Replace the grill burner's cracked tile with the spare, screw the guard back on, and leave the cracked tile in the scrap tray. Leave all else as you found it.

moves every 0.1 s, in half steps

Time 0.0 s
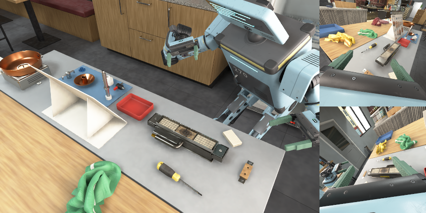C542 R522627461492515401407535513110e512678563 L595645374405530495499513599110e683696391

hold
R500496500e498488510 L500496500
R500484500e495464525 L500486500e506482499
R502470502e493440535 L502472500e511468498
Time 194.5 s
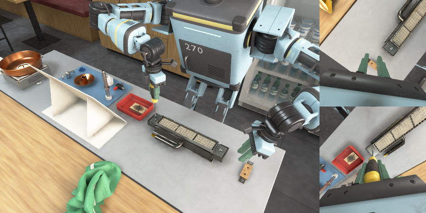C542 R492655437500600499542499409029e436588490 L567664366463593506515500599024e657612396

R498494500502548498500
R500490500500488500500
R500492498500428500500e500498500
R504498503498394502500e500500500
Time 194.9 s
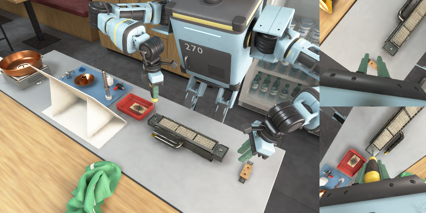C542 R492653437501600500546500411029e436588490 L567664366463593506515500599024e657612396

R504500503498384502500
R500500498500380500500
R500500498500380500500e498508500
R500500502498380500500
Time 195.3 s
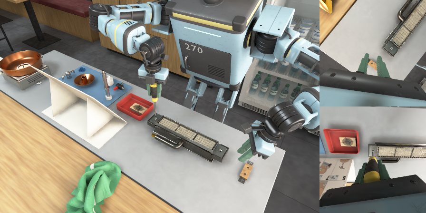C542 R493653437500600500598500478029e435590490 L567664366463593506515500599024e657612396

R500500502498380500500
R500500500500380500500e500506498
R502500498500382502500
R504500503498380502500e498504502
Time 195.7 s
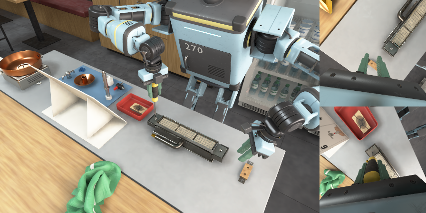C542 R493653437500600500579500561029e435592490 L567664366463593506515500599024e657612396

R502500502498380500500
R497500504498380500500e497506504
R498500500500380500500
R500500498500380500500e500504498
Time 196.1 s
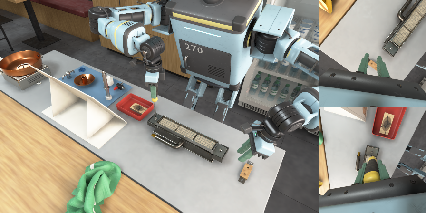C542 R492653438500600500502500600029e435593490 L567664366463593506515500599024e657612396

R500500502498382500500
R498500502498380500500
R498500502498380500500e500506500
R498500500498380500500
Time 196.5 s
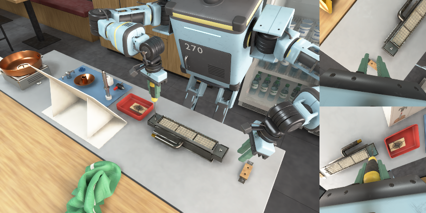C542 R492654438500600500424500565029e435595491 L567664366463593506515500599024e657612396

R498498500498380500500e502500498
R498500500498380500500
R500500500498384500500
R500504502498406500500e500506500
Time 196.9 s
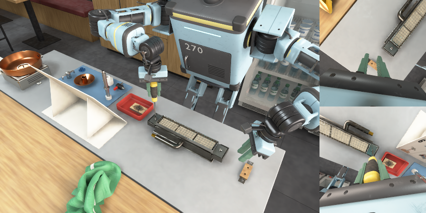C542 R492653438501600500402501482029e434596491 L567664366463593506515500599024e657612396

R500510500500452500500
R500512500500506500500
R500510502502564500500
R500508502504602501500e503496496
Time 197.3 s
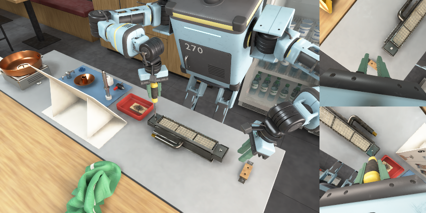C542 R492655438501600499402501482029e434597491 L567664366463593506515500599024e657612396

R500508502504616501500e503494496
R500508502504620501500e503496496
R500508502504620501500
R500508502504618501500
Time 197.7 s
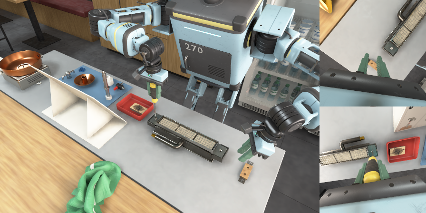C542 R492655438501600499422502562029e434596491 L567664366463593506515500599024e657612396

R500508502504620501500
R500508502504620501500e503492496
R502508502504622501500
R502508502504622501500
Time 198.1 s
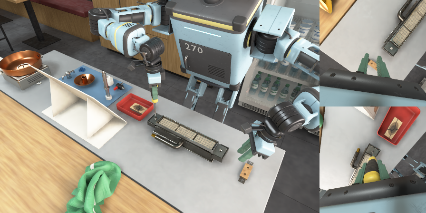C542 R493655438501600499498501600029e434594491 L567664366463593506515500599024e657612396

R502508500504622501500
R498508500504622499500e503496496
R498506500504622499500e500492500
R498506500504622499500
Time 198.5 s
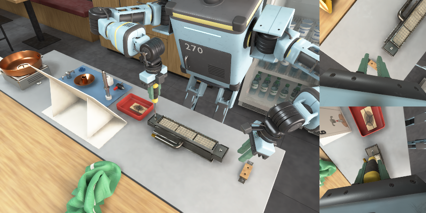C542 R493655437501600499576500565029e435593490 L567664366463593506515500599024e657612396

R500506500504624501500
R502506502502622500500e500496500
R500506502502620500500
R498506502502622498500e500492502
